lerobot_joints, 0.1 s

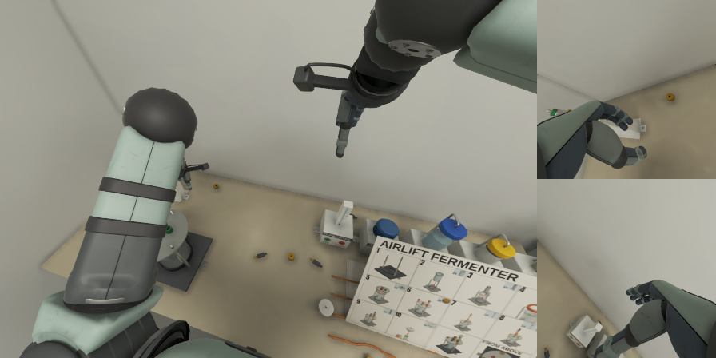R joints 158 8 68 88 74 -31 -11, 456 -23 513, 0 0 -100, 100 0 0, 81, tips 13 -10 103, 18 89 104, 3 90 105, -11 90 102. L joints 126 1 -37 101 -14 1 30, 512 447 175, -5 -3 -100, -73 -68 6, 37, tips 13 -15 104, 20 -65 105, 5 -65 105, -9 -34 56. Torso joints 744. Base. Camera 130 23 717, 66 19 -73, 28 -96 0
{"right_j1.pos": 158.2, "right_j2.pos": 7.9, "right_j3.pos": 68.3, "right_j4.pos": 88.0, "right_j5.pos": 74.2, "right_j6.pos": -31.3, "right_j7.pos": -11.4, "right_grip.pos": 100, "right_thumb_x.pos": 12.5, "right_thumb_y.pos": -10.3, "right_thumb_z.pos": 103.3, "right_index_x.pos": 17.8, "right_index_y.pos": 89.0, "right_index_z.pos": 104.3, "right_middle_x.pos": 3.3, "right_middle_y.pos": 89.6, "right_middle_z.pos": 105.3, "right_ring_x.pos": -10.6, "right_ring_y.pos": 89.9, "right_ring_z.pos": 102.2, "left_j1.pos": 126.3, "left_j2.pos": 0.6, "left_j3.pos": -36.9, "left_j4.pos": 101.5, "left_j5.pos": -13.6, "left_j6.pos": 1.4, "left_j7.pos": 30.2, "left_grip.pos": 46, "left_thumb_x.pos": 12.5, "left_thumb_y.pos": -14.8, "left_thumb_z.pos": 104.3, "left_index_x.pos": 19.6, "left_index_y.pos": -64.8, "left_index_z.pos": 105.4, "left_middle_x.pos": 4.9, "left_middle_y.pos": -64.8, "left_middle_z.pos": 104.9, "left_ring_x.pos": -8.7, "left_ring_y.pos": -33.5, "left_ring_z.pos": 55.6, "t1.pos": 744.4, "forward.pos": 0.0, "left.pos": 0.0, "turn_left.pos": 0.0}

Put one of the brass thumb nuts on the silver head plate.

{"right_j1.pos": 158.2, "right_j2.pos": 7.9, "right_j3.pos": 68.3, "right_j4.pos": 88.1, "right_j5.pos": 74.2, "right_j6.pos": -31.4, "right_j7.pos": -11.4, "right_grip.pos": 100, "right_thumb_x.pos": 12.5, "right_thumb_y.pos": -10.3, "right_thumb_z.pos": 103.3, "right_index_x.pos": 17.8, "right_index_y.pos": 89.0, "right_index_z.pos": 104.3, "right_middle_x.pos": 3.3, "right_middle_y.pos": 89.6, "right_middle_z.pos": 105.3, "right_ring_x.pos": -10.6, "right_ring_y.pos": 89.9, "right_ring_z.pos": 102.2, "left_j1.pos": 118.9, "left_j2.pos": 2.4, "left_j3.pos": -34.1, "left_j4.pos": 90.1, "left_j5.pos": -13.0, "left_j6.pos": 0.8, "left_j7.pos": 30.1, "left_grip.pos": 49, "left_thumb_x.pos": 12.7, "left_thumb_y.pos": -13.2, "left_thumb_z.pos": 104.2, "left_index_x.pos": 19.6, "left_index_y.pos": -65.1, "left_index_z.pos": 105.4, "left_middle_x.pos": 4.9, "left_middle_y.pos": -64.8, "left_middle_z.pos": 105.1, "left_ring_x.pos": -9.1, "left_ring_y.pos": -33.6, "left_ring_z.pos": 55.4, "t1.pos": 744.5, "forward.pos": -0.1, "left.pos": 0.1, "turn_left.pos": 0.0}
